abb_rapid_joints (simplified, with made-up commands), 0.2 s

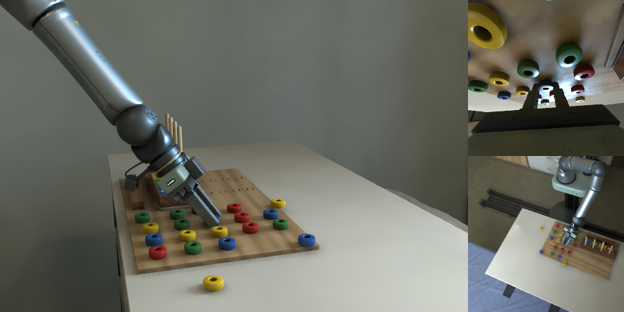R joints -65 56 -41 114 -18 1 82, 557 194 25, 56 -21 -80, 35 94 0, 28. Torso joints 518. Base. Camera 352 -701 371, 26 93 -24, 96 -27 -2
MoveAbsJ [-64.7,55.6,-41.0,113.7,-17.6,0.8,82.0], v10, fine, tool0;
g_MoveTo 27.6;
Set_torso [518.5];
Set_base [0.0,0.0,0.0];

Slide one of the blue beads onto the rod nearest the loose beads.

g_MoveTo 0.0;
Set_base [0.0,-0.1,0.0];
